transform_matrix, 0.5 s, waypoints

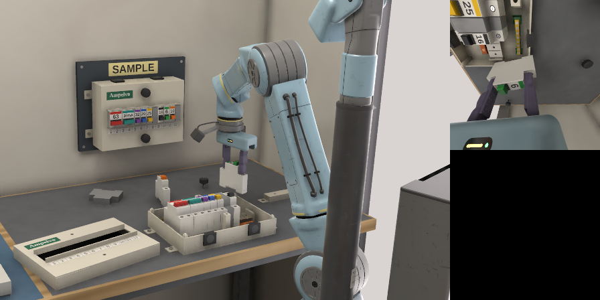R 489 -182 133, 1 -1 -100, 100 -7 1, 44. Base. Camera -511 980 621, 63 -72 -28, -75 -66 4
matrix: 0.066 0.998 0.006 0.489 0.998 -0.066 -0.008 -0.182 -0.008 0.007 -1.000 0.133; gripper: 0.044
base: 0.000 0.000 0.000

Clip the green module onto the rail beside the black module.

matrix: 0.275 0.961 -0.004 0.443 0.961 -0.276 -0.004 -0.146 -0.005 -0.002 -1.000 0.103; gripper: 0.034
